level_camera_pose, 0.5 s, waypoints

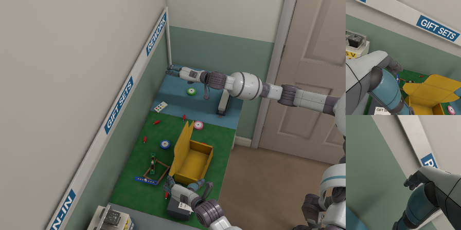R -37 1439 1379, -43 68 60, -81 -58 9, 119, tips 21 -14 152, 30 130 154, 6 130 155. L -16 1391 710, 12 61 78, 99 -7 -11, 119, tips 21 14 152, 30 -130 154, 6 -130 154. Camera 1686, -4 79 61, 100 5 0
R491860595457568560419442509119t500500500i500500500m500500500 L496848427512561578599493489119t500500500i500500500m500500500

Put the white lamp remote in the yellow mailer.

R491860595457568560419442509090i493500499m502428459
